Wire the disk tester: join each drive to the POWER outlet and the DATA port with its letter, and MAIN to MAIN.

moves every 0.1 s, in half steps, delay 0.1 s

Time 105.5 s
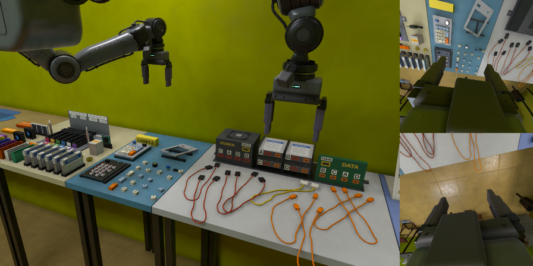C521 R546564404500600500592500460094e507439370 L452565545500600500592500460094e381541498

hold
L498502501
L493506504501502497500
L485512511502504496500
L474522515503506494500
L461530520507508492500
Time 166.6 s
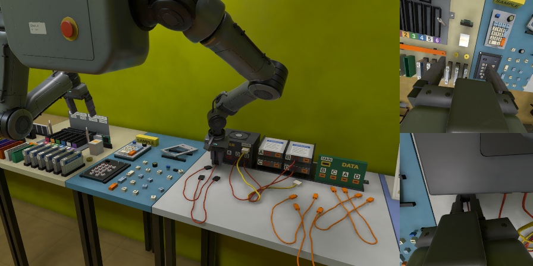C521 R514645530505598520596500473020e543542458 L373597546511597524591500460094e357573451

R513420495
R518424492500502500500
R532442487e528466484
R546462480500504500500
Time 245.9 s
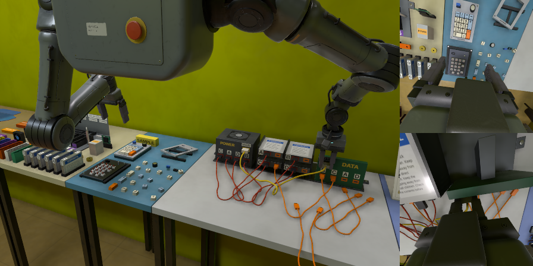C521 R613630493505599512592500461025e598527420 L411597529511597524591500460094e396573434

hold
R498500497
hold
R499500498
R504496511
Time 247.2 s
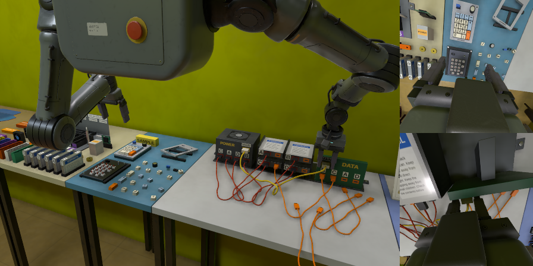C521 R613630494506599513592500460035e597527420 L411597529511597524591500460094e396573434

R496482489500502500488
R490480478500504500500e512480477
R484484463500506500500
R475490443500508500500
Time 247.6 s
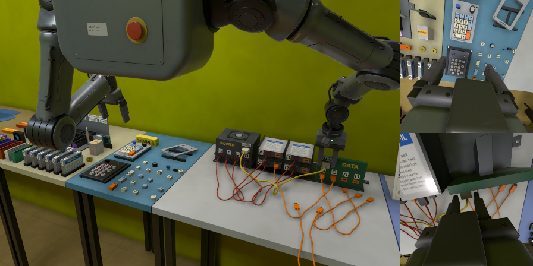C521 R612626490506599513591500458035e600524414 L411597529511597524591500460094e396573434

R467496427499512503500
R464498417501514502500
R463496415500514500500
R460498414500514500500
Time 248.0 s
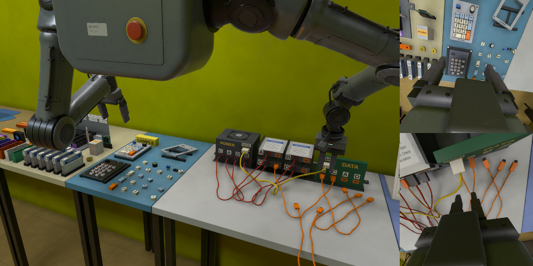C521 R606625476507599512587500451023e601520402 L411597529511597524591500460094e396573434

R463500420500514500500
R470510432498512501500
R477524447499510503500
R482542464501506502500
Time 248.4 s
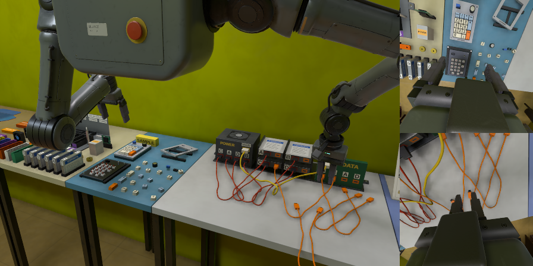C521 R597626457508599511581500441023e602513389 L411597529511597524591500460094e396573434

R488552475500504500500
R494544485
R496530493
R501514497
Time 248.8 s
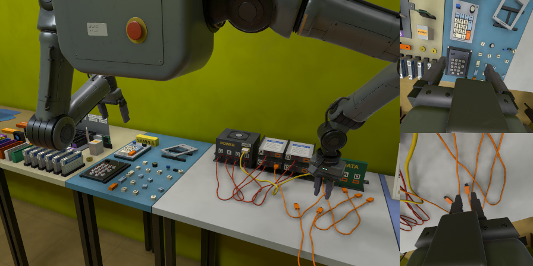C521 R595635452508599511579500439023e601516389 L411597529510597524591500460094e396573434

R499504498
hold
hold
hold
R500510500498502501495
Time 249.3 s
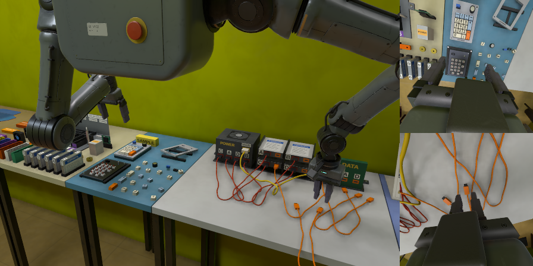C521 R595637451508599511579500439023e600517389 L411597529511597524591500460094e396573434

R497524499495504503500
R496540498496504505500
R499548498496502505500
R501540497e496522521
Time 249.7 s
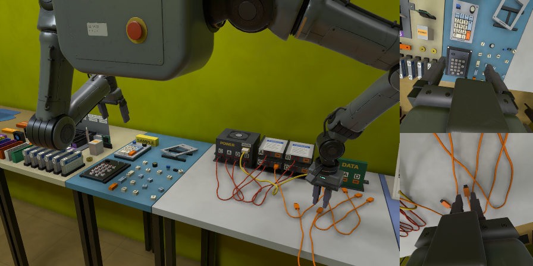C521 R594645451505600507578500437018e599523393 L411597529510597524591500460094e395573434

R498526501
hold
R501502497
R502500499500500500482
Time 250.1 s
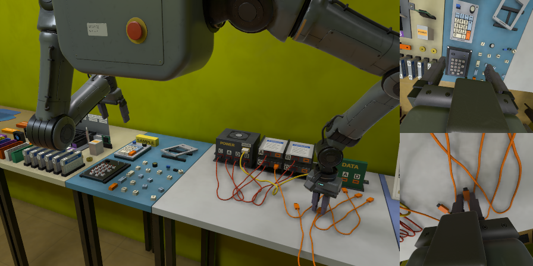C521 R594648451505600507578500437018e599525395 L411597529510597524591500460094e395573434

hold
hold
hold
hold
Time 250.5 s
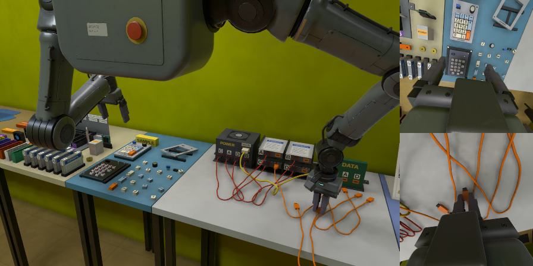C521 R594649451505600507578500437013e599525395 L411597529511597524591500460094e395573434

hold
R500488500
R500472500
R500448504
R496428509
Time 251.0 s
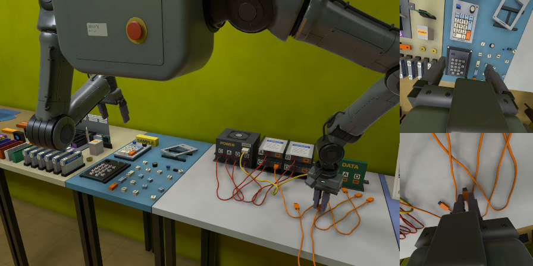C521 R594642452505600507578500437013e600521393 L411597529511597524591500460094e395573434

R494422513500498500500
R490428522500496500500
R484448537498494501500
R476468555498492501500
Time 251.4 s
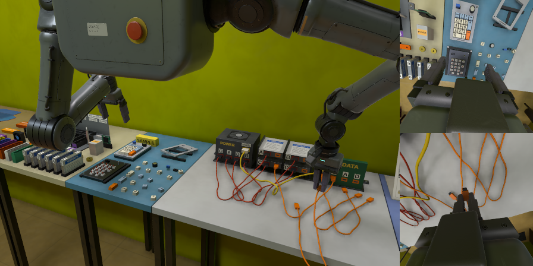C521 R592627457505600507580500440013e602515392 L411597529511597524591500460094e396573434

R465486573500490500500
R460498587500488500500
R458502593500486500500
R459500594500486500500
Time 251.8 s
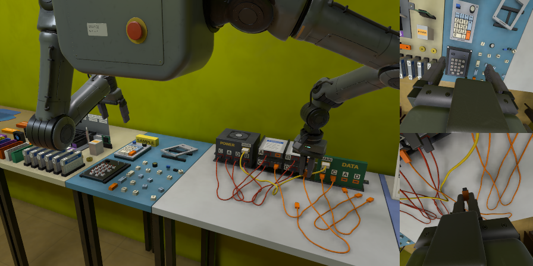C521 R585625472504600507584500446013e601522401 L411597529510597524591500460094e395573434

R458500593500486500500e480534587
R457500591499486498500
R462500586499488498500
R466502577500490500500
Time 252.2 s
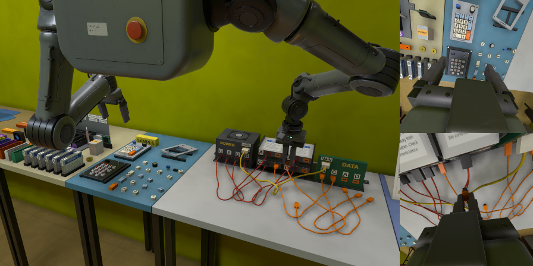C521 R575625493504600507590500455013e596530420 L411597529510597524591500460094e395573434

R474508559502492499500
R480516541
R492514530500498500500
R500510521
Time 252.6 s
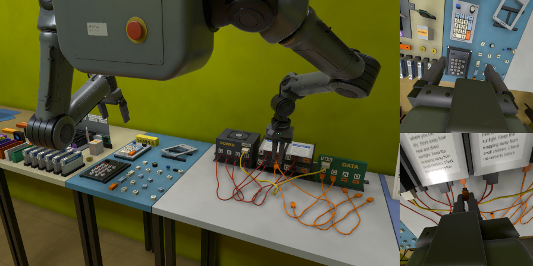C521 R570627505504600508592500460013e591534433 L411597529510597524591500460094e396573434

R502504512
hold
hold
hold
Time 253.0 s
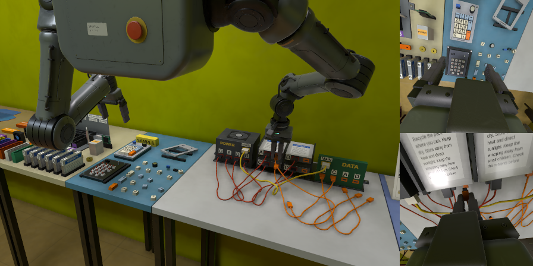C521 R570628507504600508592500460013e589535436 L411597529510597524591500460094e396573434

hold
hold
hold
R503502505501500502500
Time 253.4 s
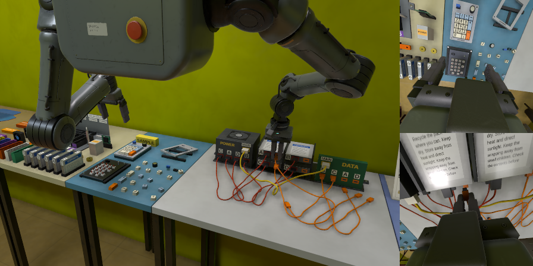C521 R570628507504600508592500460013e589535436 L411597529511597524591500460094e396573434

R506502510
R507498517502502499500
R508496523
R511494528503500498500
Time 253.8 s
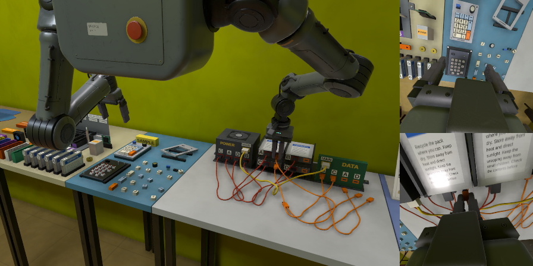C521 R572628509503600508591500460013e588535438 L411597528511597523591500460094e396573434

R517490538508500498500
R522488547511500496500
R523486549
R521484545
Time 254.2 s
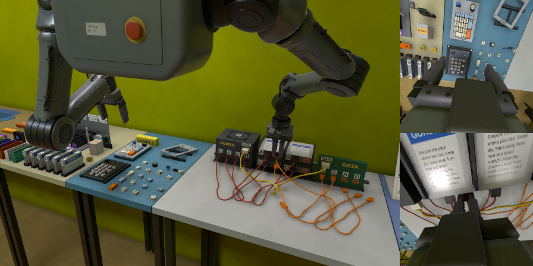C521 R572628512503600508592500461014e587535440 L411598527510597523591500460094e396573434

R517486538
R507494512508502498500
R496500489503502498500
R494502485502502499500
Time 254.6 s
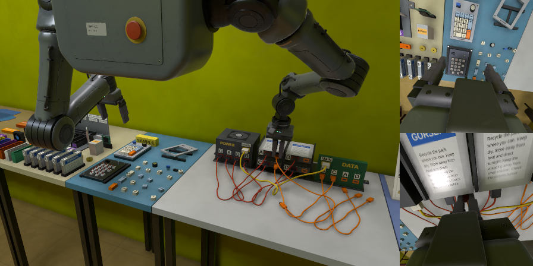C521 R572628512503600508592500460013e587535439 L411597529510597524591500460094e396573434

R494502485
hold
hold
R499498494
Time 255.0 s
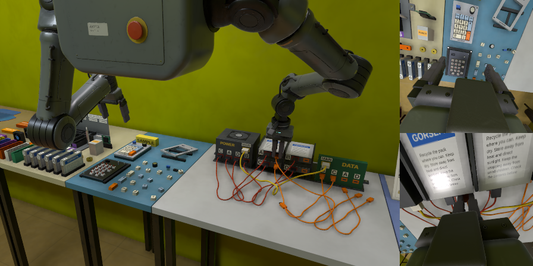C521 R572629512504599510591500459013e588535437 L411597529511597524591500460094e396573434

R501496502498498501500
R508492514502498499500e502490512
R512490525503500498500
R517486534507502496500
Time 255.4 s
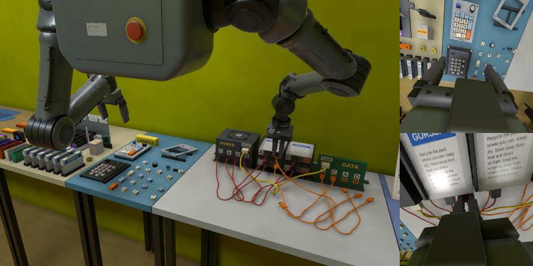C521 R572628512503600508592501460013e588534439 L411597528510597523591500460094e395573434

R518484540
R521484541
hold
hold
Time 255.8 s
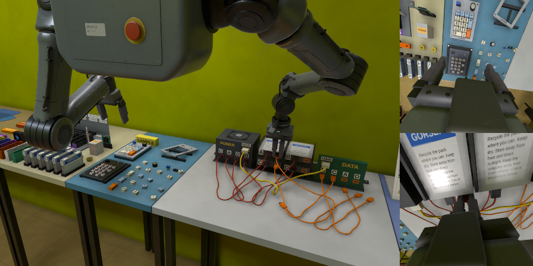C521 R572628512503600507592500460014e587534441 L411598527510597523591500459094e395573434

R509492516508502498500
R500500496503502498500
R497502490
hold
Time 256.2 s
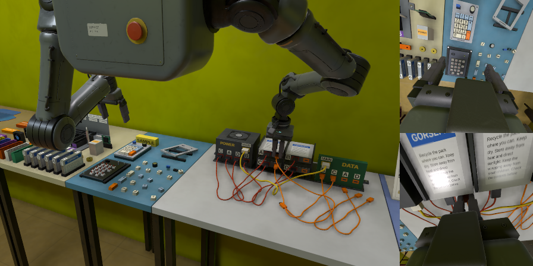C521 R572628512504600508592500460013e588535439 L411597529511597524591500460094e395573434

hold
hold
R500500496
R501500497497500502510
R502500499498500501503
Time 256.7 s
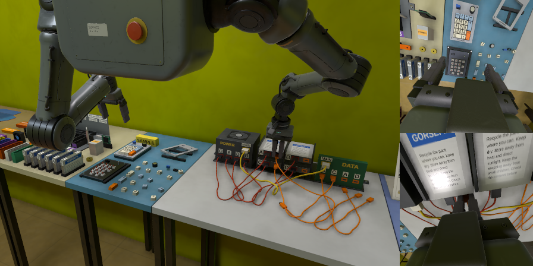C521 R572629512504600509591500460013e588535438 L411597529511597524591500460094e395573434

hold
R501500497
hold
R498500497
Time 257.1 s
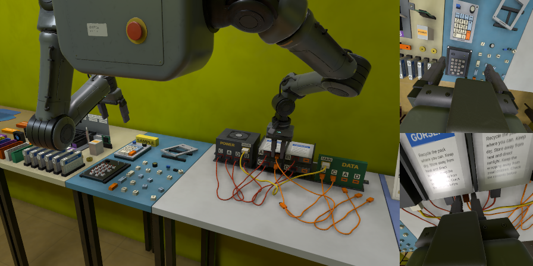C521 R573628512504600509591500460016e588535439 L411597529511597524591500460094e395573434

R497500495
R497500495
hold
hold
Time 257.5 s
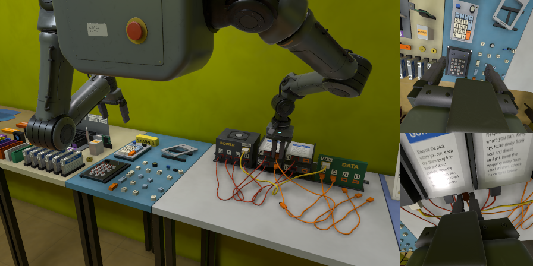C521 R572628511504600509591500460016e588535438 L411597529511597524591500460094e395573434

R500500500500500500484
hold
hold
hold
hold
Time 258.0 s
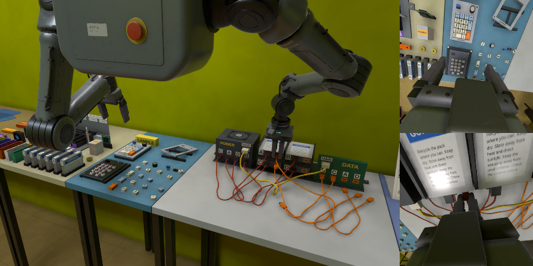C521 R572629511503600509591500460013e588535438 L411597529511597524591500460094e395573434

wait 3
R503500501
hold
hold
R507498508
R509494516502500499500
R515492526505500497500
R519488537509502495500
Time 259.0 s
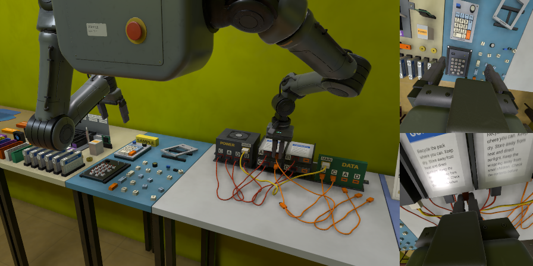C521 R572628511503600507592501460013e588535439 L411597528510597523591500460094e395573434

R523486544510502494500
R526484550
R524484546513502495500
R519486537513502495500
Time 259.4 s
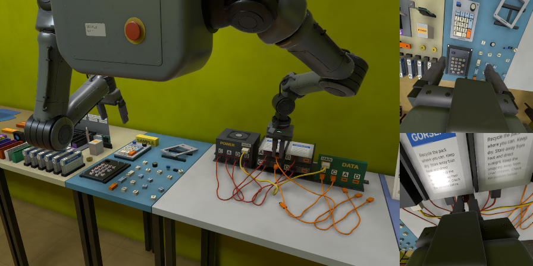C521 R573628512503600507592500460014e587535440 L411598527510597523591500460094e395573434

R509492516507502496500
R501498495503502498500
R499500489502500499500
hold
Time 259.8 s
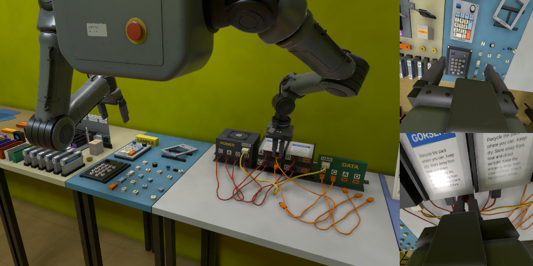C521 R572628512503600508592501460013e588535439 L411597529511597524591500460094e395573434

hold
R505496509
R511494519
R507496512
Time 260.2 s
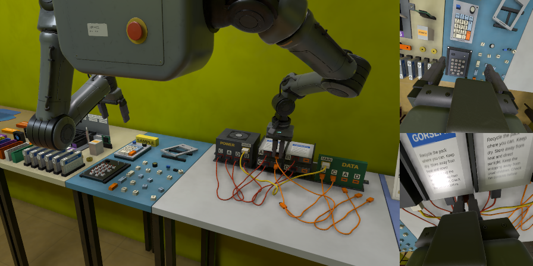C521 R573628512503600508592501460013e588535439 L411597529510597524591500460094e395573434

R504500502503502498510
R503500501503502498509
hold
R503500501
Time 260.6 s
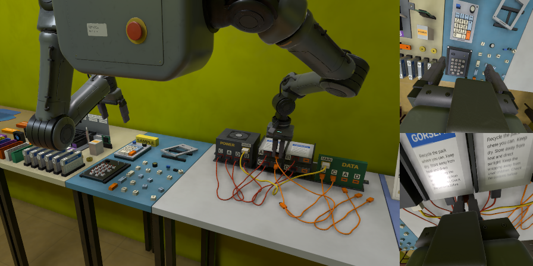C521 R573628512503600508591500460018e588535439 L411597529511597524591500460094e395573434

R498498501
R499488498e507490496
R503480494e510486494
R516480484500504500500
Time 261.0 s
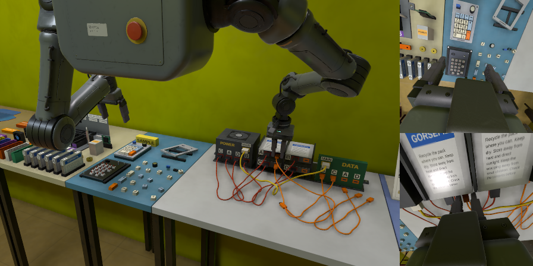C521 R573627512503600509591500459022e589534438 L411597529511597524591500460094e396573434

R534488474500510500500
R558494465502518499500
R576498456502524499500
R587500451502526499500
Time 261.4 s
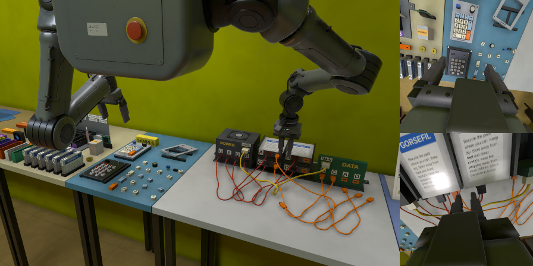C521 R580624507504600509588500452022e592532432 L411597529511597524591500460094e396573434

R590500449502526499500
R592500448501526497500
R590500449501526497500
R590500449502526499500e517476461
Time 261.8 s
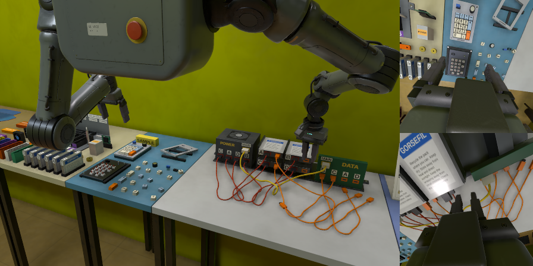C521 R600624495507599508577500436022e597528421 L411597529511597524591500460094e396573434

R592500448502526499500
R592498448501526497500
R587502451501526497500
R576510456502522499500
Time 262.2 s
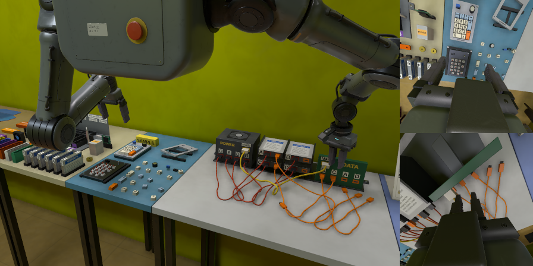C521 R623624482510599507560500420022e600523412 L411597529511597524591500460094e395573434

R563520464502518499500
R545540474502514499500
R528556484500510500500
R515550489
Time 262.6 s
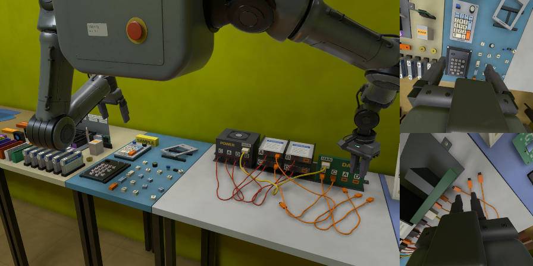C521 R636631475512599507549500413022e599527413 L411597529511597524591500460094e395573434

R509532495
R505514497501502497500
R502504499
R500500500500500500500
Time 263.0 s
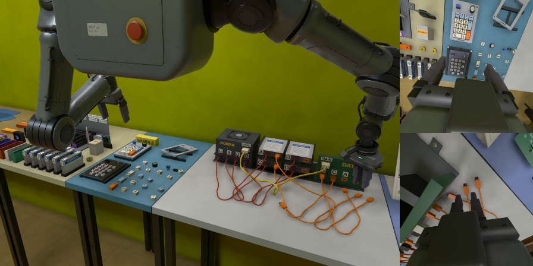C521 R637637474512599507547500412022e598529414 L411597529511597524591500460094e395573434

hold
hold
hold
hold
R500512500
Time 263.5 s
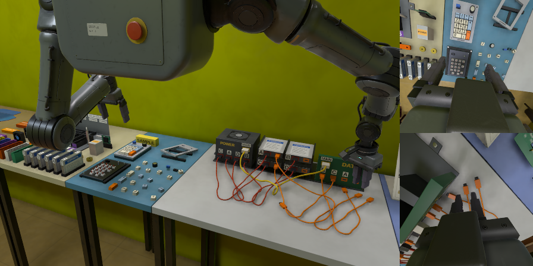C521 R638637474512599507547500412022e598529415 L411597529511597524591500460094e395573434

R501528502
R499544503
R499552503
R500544500
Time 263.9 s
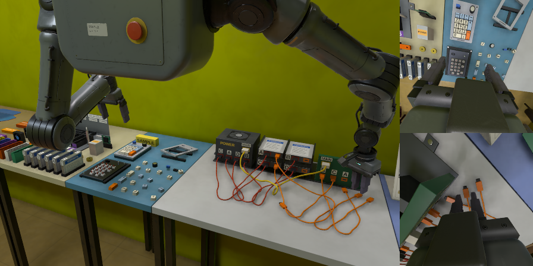C521 R638644474512599507547500412022e595532418 L411597529511597524591500460094e395573434

R500528500
R500512500
hold
R502500499
